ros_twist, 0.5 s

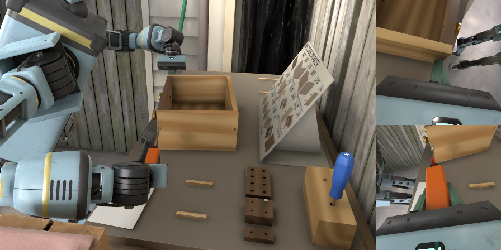R 288 -386 89, 24 85 -47, 96 -27 0, 42. L 436 143 102, -15 -59 -80, -97 26 0, 0. Base. Camera 242 -1042 551, 19 87 -46, 98 -22 0

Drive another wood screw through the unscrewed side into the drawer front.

right_twist: {linear: {x: 0.001, y: 0.005, z: 0.000}, angular: {x: 0.00, y: 0.00, z: 0.00}}
right_gripper: {position: 0.032}
left_twist: {linear: {x: 0.000, y: 0.000, z: 0.000}, angular: {x: 0.00, y: 0.00, z: 0.00}}
left_gripper: {position: 0.000}
cmd_vel: {linear: {x: 0.000, y: 0.000}, angular: {z: 0.000}}
